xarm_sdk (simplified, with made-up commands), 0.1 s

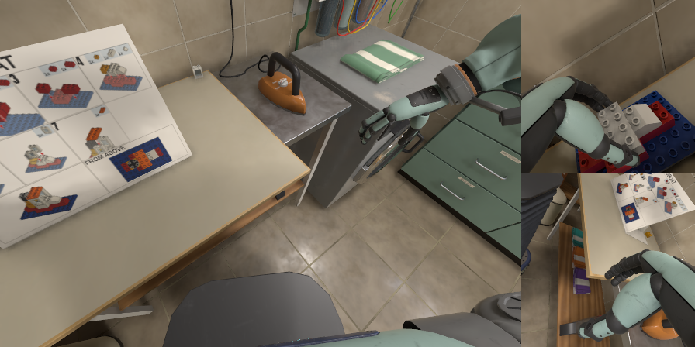R 398 -298 1030, 0 0 -100, 17 99 0, 64, tips 12 0 105, 17 78 106, 3 77 106. L 527 671 946, 18 -26 -95, -86 -51 -3, 59, tips 12 2 105, 18 -69 105, 4 -70 105. Base. Camera 144 -8 1335, 54 -7 -84, -11 -99 2
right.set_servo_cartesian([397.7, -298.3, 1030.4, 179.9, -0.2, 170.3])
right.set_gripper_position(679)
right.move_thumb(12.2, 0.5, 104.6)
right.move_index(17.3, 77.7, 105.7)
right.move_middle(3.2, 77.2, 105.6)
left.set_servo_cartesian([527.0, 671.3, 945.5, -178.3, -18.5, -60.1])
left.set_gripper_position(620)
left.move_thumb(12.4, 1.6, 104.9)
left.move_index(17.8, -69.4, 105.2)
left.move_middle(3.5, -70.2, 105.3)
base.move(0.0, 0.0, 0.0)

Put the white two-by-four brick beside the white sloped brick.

right.set_servo_cartesian([398.2, -297.9, 1030.3, 179.9, -0.2, 170.3])
right.set_gripper_position(680)
right.move_thumb(12.3, 0.4, 104.6)
right.move_index(17.3, 77.9, 105.6)
right.move_middle(3.2, 77.4, 105.7)
left.set_servo_cartesian([527.0, 670.8, 940.7, -178.4, -18.4, -60.1])
left.set_gripper_position(456)
left.move_thumb(13.9, -27.9, 103.9)
left.move_index(17.3, -51.0, 102.7)
left.move_middle(3.5, -60.2, 103.2)
base.move(0.0, 0.1, 0.0)
